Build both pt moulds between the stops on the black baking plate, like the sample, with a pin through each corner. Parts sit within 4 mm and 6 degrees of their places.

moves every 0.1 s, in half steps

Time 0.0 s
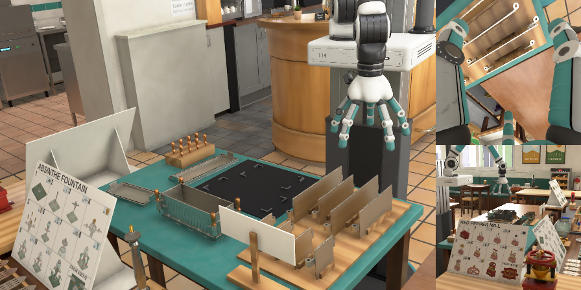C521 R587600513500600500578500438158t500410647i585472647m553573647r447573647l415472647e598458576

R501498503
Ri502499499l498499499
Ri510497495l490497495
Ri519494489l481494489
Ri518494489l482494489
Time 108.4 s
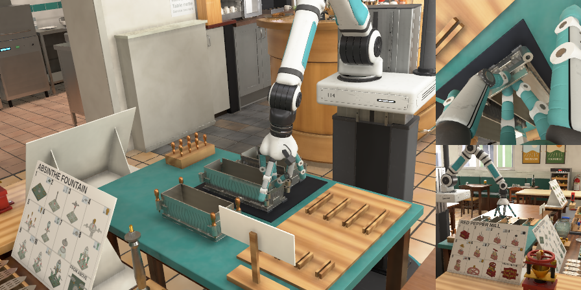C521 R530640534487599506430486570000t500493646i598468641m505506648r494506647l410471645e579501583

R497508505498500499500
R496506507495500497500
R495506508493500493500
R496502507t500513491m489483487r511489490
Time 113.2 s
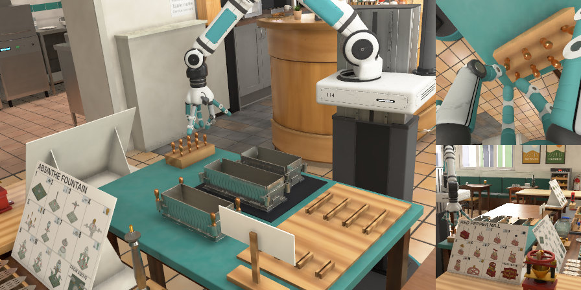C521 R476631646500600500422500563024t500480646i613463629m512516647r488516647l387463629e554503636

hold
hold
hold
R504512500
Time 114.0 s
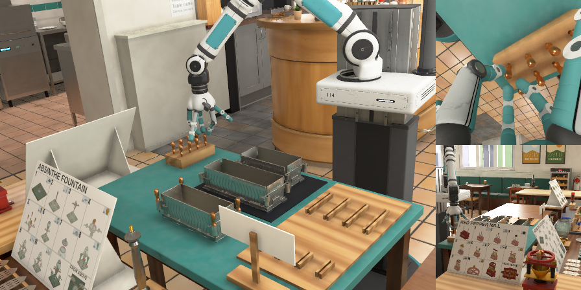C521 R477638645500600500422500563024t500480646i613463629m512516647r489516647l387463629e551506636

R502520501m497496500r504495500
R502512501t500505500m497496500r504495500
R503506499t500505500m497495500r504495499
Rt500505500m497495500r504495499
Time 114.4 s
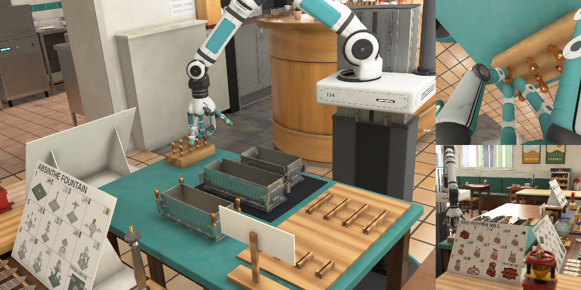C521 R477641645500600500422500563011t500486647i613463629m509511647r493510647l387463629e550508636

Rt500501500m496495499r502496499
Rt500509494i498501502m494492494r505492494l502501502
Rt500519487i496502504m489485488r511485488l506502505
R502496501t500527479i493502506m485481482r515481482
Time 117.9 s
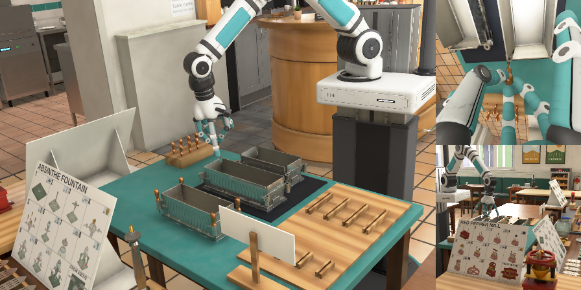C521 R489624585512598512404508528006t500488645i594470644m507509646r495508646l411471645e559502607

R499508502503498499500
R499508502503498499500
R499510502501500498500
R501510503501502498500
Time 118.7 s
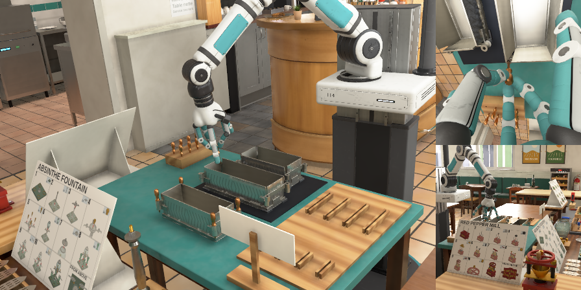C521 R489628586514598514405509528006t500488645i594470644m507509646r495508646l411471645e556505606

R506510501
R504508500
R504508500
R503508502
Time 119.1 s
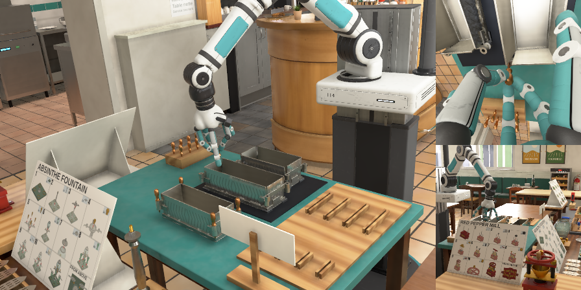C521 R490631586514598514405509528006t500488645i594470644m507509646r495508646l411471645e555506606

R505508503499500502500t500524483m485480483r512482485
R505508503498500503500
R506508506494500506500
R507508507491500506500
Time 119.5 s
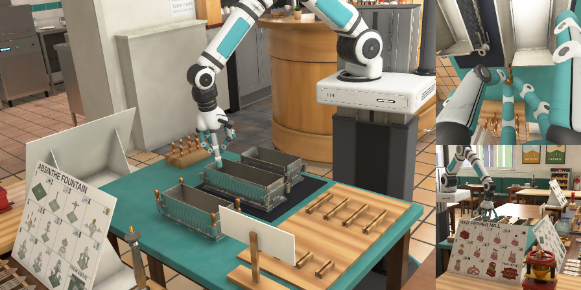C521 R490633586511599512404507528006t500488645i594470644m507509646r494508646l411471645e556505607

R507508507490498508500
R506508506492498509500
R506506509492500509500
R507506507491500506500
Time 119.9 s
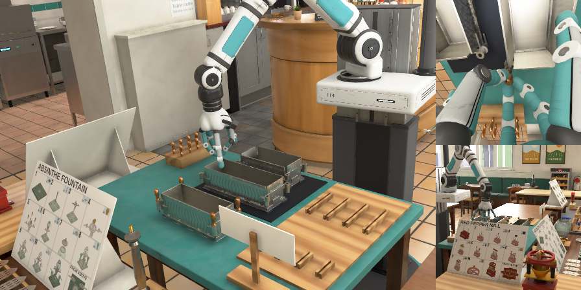C521 R491635588504600505404503527006t500488646i594470644m507509646r494508646l411471645e558502609

R504508505494500506500
R502510504494500506500
R502508504494500506500
R502506504495500504500
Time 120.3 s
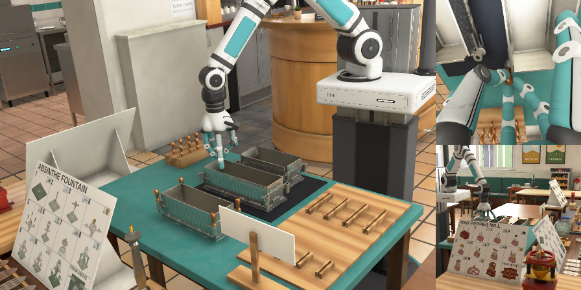C521 R491637588501600501404500527006t500488646i594470644m507509646r494508646l411471645e558502610

hold
R503500502
hold
hold
R502498501t500515491m491487490r508489492
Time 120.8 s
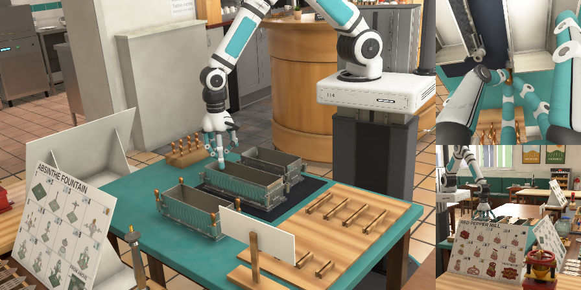C521 R492638588500600500404500527006t500488646i594470644m507509646r494508646l411471645e558501610

R502496501t500503499m498498499r502498499
Rt500499500m500501500r500501500
hold
Rt500500499m500500499r500500499
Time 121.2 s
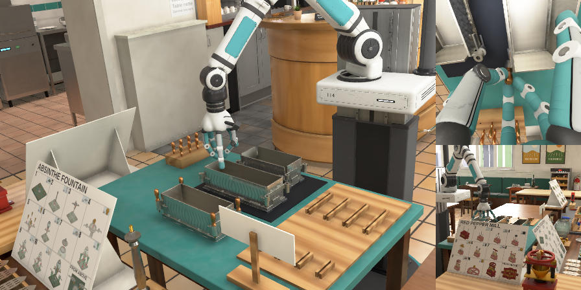C521 R492638588500600500404500527010t500486646i594470644m508511647r493509647l411471645e559501610

Rt500500499m500500499r500500499
Rt500497499m502503499r498503499
Rt500496499
hold
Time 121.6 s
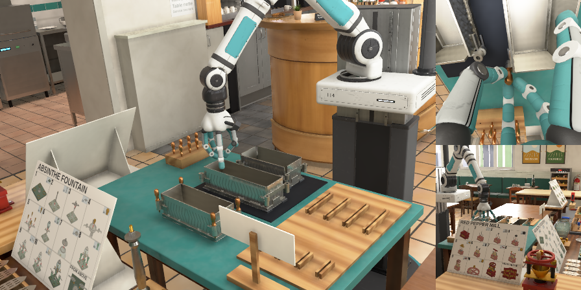C521 R492638588500600500404500527015t500484645i594470644m509513646r492511646l411471645e558501610

Rt500499501i507498495r498503501l491497495
R502494501t500498501i510497493m502503501r497504501l487496492
R502482501i514495490l487496492
R501468503i512496491l489496492
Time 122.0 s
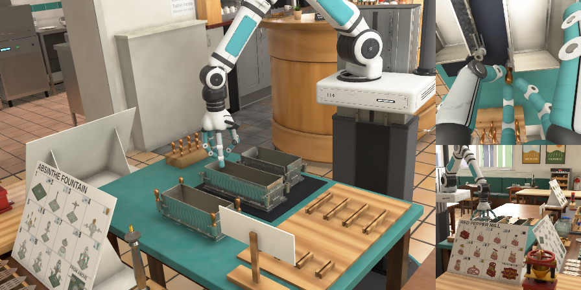C521 R492636588500600500404500527022t500481646i603467637m511515647r489515646l400468639e559501611

R499454506500502500500i509497493l492497494
R495450516500504500500l494498495
R482468543500510500500i503499497l496499497
R469490573500516500500l497499498
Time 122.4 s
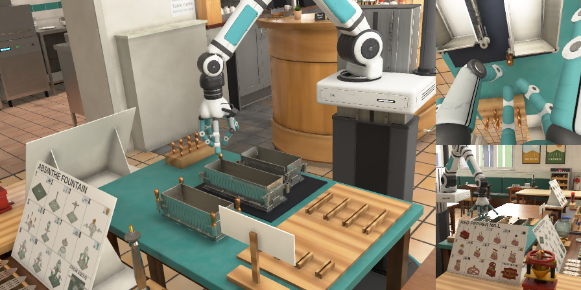C521 R490627593500600500405500531024t500480646i611464630m512516647r489516647l392465632e563497614

R457502598500522500500
R451506613500526500500l498499499
R450510618502526501500l497499498
R450510615502524501500
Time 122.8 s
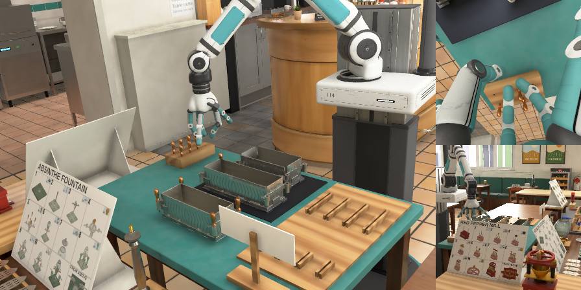C521 R479629616500600499412500548024t500480646i613463629m512516647r489516647l388464630e557501624

R454510608502524501500
R461508596502522501500
R473504566502514501500
R488500535500508500500
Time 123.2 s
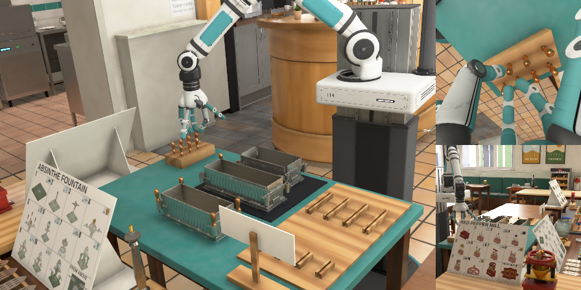C521 R470631637500600500421500561024t500480646i613463629m512516647r489516647l387463629e551506632

R498498511
R501498503
hold
hold
R503498499
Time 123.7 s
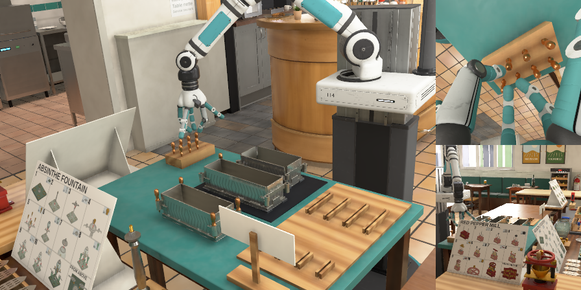C521 R469631638500600500422501562024t500480646i613463629m512516647r489516647l387463629e550507633

hold
R504496498
R504496498
hold
R503498499
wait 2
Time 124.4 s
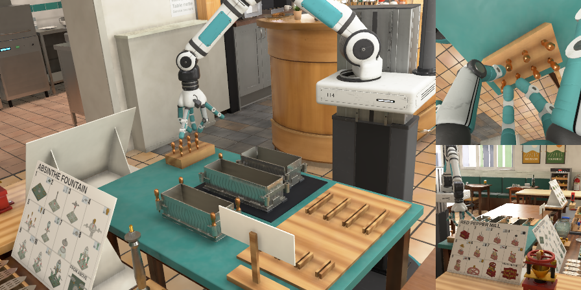C521 R469631638500600500422500562024t500480646i613463629m512516647r489516647l387463629e550507633

R503506499
R501520498
R501528498502500501500
R501530498m500499500
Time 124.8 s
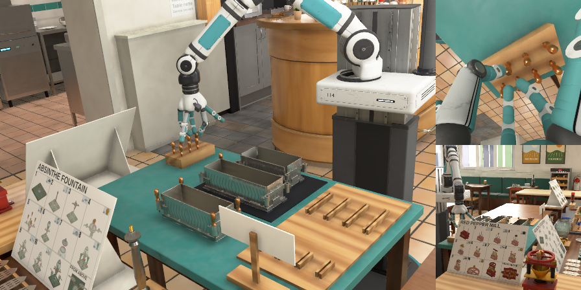C521 R469635638500600500422500562024t500480646i613463629m512516647r489516647l387463629e548509633

R503526499t500503501m498496500r502497500
R504520500t500504501m497495500r503496500
R504514500t500505500m496495500r503496500
R502508501t500506500m496495500r503495500
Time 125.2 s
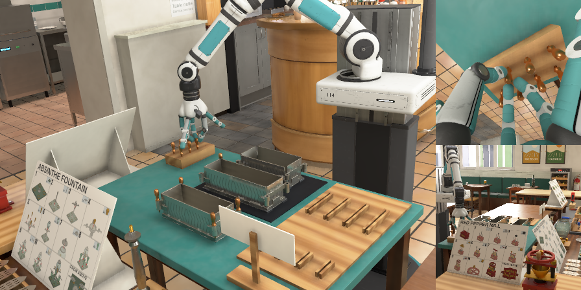C521 R469641638500600500422500562015t500484647i613463629m509512647r491513647l387463629e546511633

Rt500506500m496495500r503495500
R503500499t500505500m496495500r503495500
Rt500506496i499500501m496495496r504495496
Rt500516489i495501504m490487489r510488490l503501503
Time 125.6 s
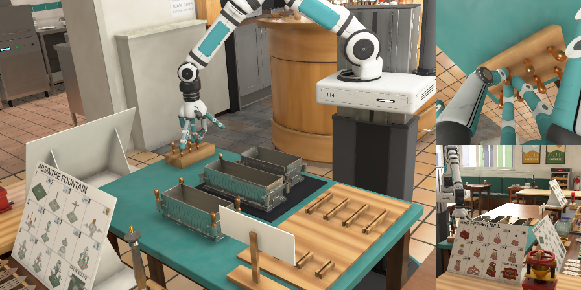C521 R469641638500600500422500562009t500487648i613463629m507509648r492510648l387463629e546511633

Rt500525481i494502505m486481482r514481483l506502505
Rt500526480i494502505m485480482r515480482l507502506
R502494501t500525481i494502505r515480483l506502505
R502482501t500522485i494502505m487483486r513483486l506502505
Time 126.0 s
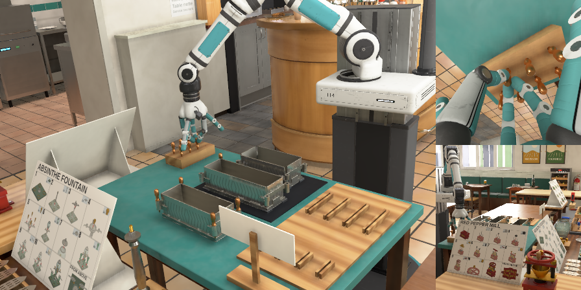C521 R469641638500600500422500562007t500489646i606465635m507508646r493510647l394465635e546511633

R503460499t500517489i494502504m489487489r511486489l506502505
R506422499i494502504l506502504
R509392489500498500500i494502504l503501502
R522390462500492500500t500519487i494502504m488485488r511484488l502501501
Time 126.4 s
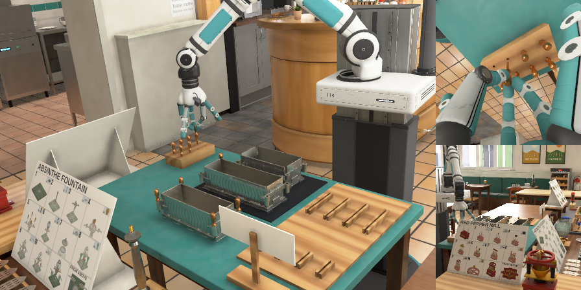C521 R470626637499600500421499562007t500489646i599468640m507509647r493510647l401468640e553504632

R535410432500484500500t500521485i493502504m487484486r512482486l503501502
R549446403500478500500t500523483i496502502m486482484r514481484l504501502
R558478385498474499500t500524482i497501501m485481483r515480483l504501502
R561494380499472497500t500522485i497501501m487483486r513482485l503501502
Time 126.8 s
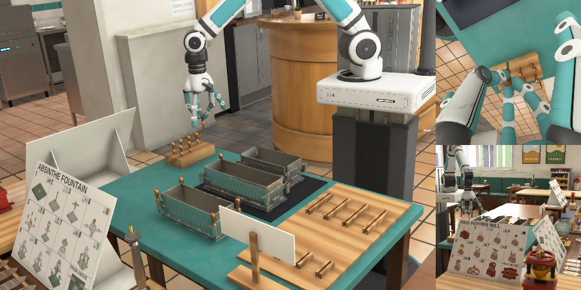C521 R479613616499600500413499548007t500489646i592470644m507508646r493510647l405469642e565494624

R561498380500470500500t500523484i496501502m486482485r514481484l504501502
R561498380498470499500t500524482m485481483r515480482
R561498380498472499500l501501501
R559500379498472499500l501501500
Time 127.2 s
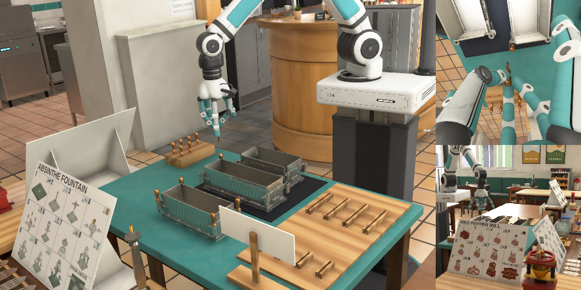C521 R491613593500600500405499530007t500489646i589471645m507508646r493510646l408470644e572491615

R561500380498472499500
R561498380498472499500
R561498380498472499500i501500500l502500501
R561498380498472499500
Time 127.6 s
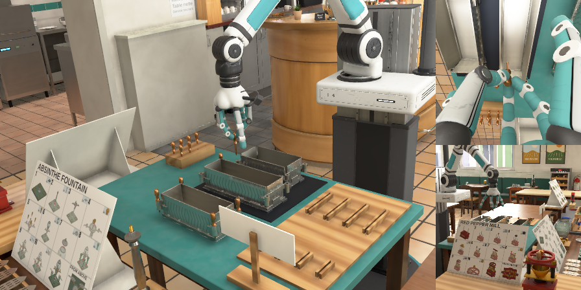C521 R506613562500600501400500506007t500489646i589471646m507508646r493510646l409471644e577491605

R558498381498472499500
R558498381498472499500
R558504385498472499500
R549522403498476499500
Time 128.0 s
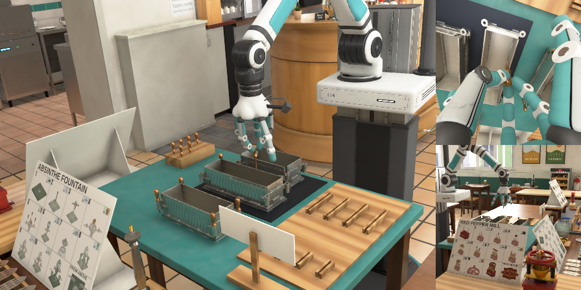C521 R519613535500600501401500484007t500489646i590471646m507508646r493510646l411471645e579494594

R536538428497482501500
R518542464
R505534492498498499500t500524483i501500499m484482484r514479483
R499518502
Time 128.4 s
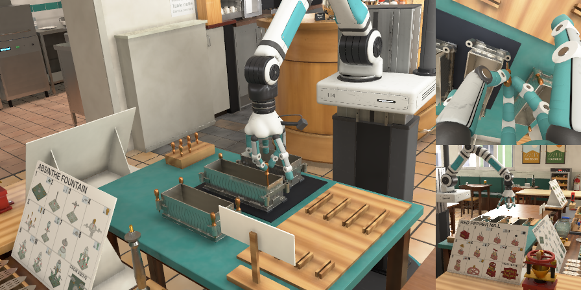C521 R524622525500600500403500476007t500489646i589471645m507508646r493510646l411471645e578499587

Rt500518488i499500500m487486488r511483487l501501500
Rt500516489m488487489r511485488
hold
Rt500517489
hold
R500498504
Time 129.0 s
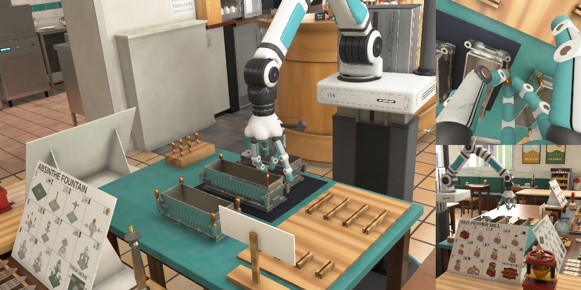C521 R524623525500600500403500476007t500489646i589471645m506509646r493510646l412472645e577499587

R499498506
hold
R498498503
hold
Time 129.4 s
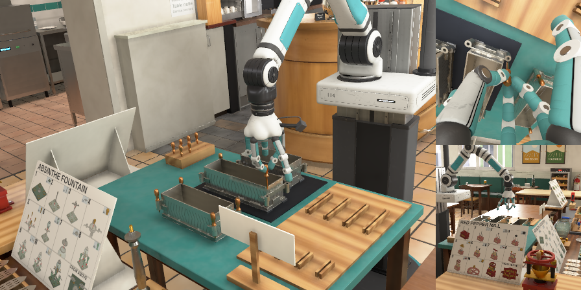C521 R523623525500600500403500476007t500489646i589471645m506509646r493510646l412472645e577499587

hold
R501500503
R501506503
R499510502
R496510502
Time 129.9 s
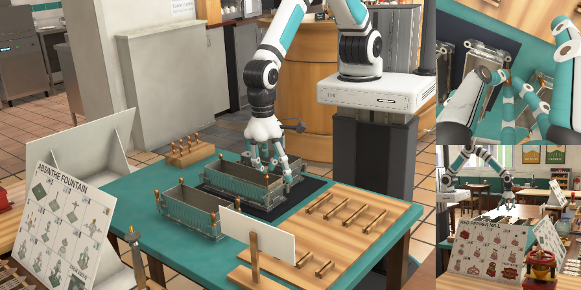C521 R523624525500600500403500476007t500489646i589471645m506509646r493510646l412472645e577500586

R496508502
R498508503
R501508503
R501510503
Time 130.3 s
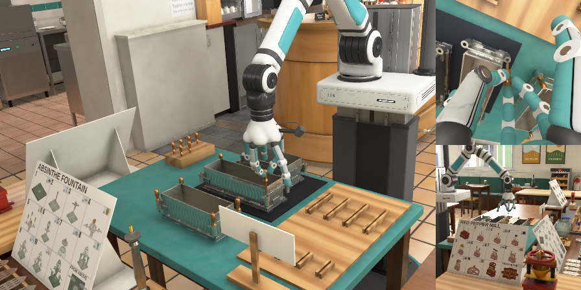C521 R523626525500600500403500476007t500489646i589471645m506509646r493510646l412472645e576501585

R501510503
R501508503
R498508503
R498510503
